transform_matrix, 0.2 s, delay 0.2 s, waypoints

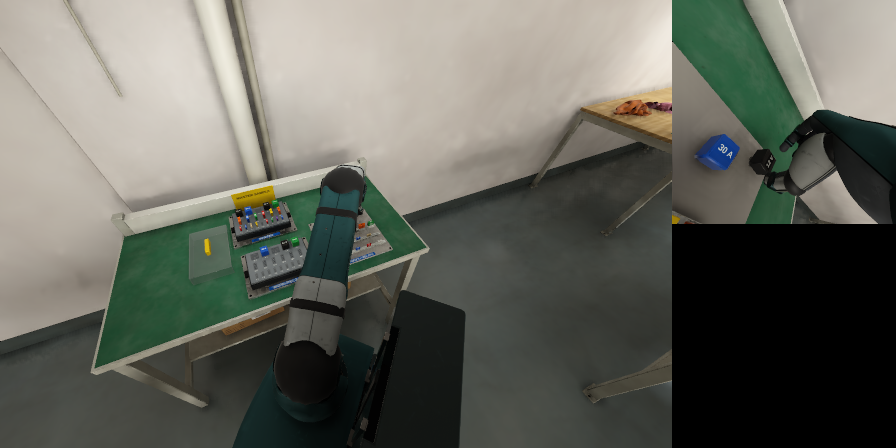R 191 -721 864, -31 -24 -92, 62 -79 0, 23, tips 15 21 124, 15 73 126, 6 43 74. Base. Head -68 46. Camera -30 98 1618, 26 -64 -72, -93 -38 0
matrix: 0.722 0.619 -0.308 0.191 0.572 -0.785 -0.238 -0.721 -0.389 -0.004 -0.921 0.864; gripper: 0.023; thumb: 0.015 0.021 0.124; index: 0.015 0.073 0.126; middle: 0.006 0.043 0.074
base: 0.000 0.000 0.000
head: -1.184 0.804

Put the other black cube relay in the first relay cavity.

matrix: 0.716 0.624 -0.313 0.191 0.575 -0.781 -0.242 -0.720 -0.396 -0.006 -0.918 0.843; gripper: 0.024; thumb: 0.016 0.020 0.124; index: 0.015 0.074 0.125; middle: 0.006 0.044 0.074
head: -1.182 0.804
